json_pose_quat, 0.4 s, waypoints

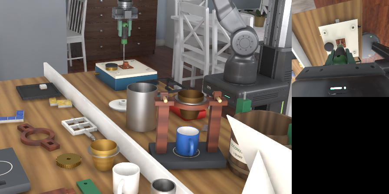R 442 -399 1010, 0 0 -100, -99 10 0, 33. Base. Camera 1314 1323 1403, -47 -81 -34, -87 49 4
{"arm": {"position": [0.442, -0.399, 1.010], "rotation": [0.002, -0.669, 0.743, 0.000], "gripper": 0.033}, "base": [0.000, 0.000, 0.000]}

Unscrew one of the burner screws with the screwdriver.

{"arm": {"position": [0.441, -0.398, 1.011], "rotation": [0.002, -0.892, 0.452, 0.000], "gripper": 0.023}}
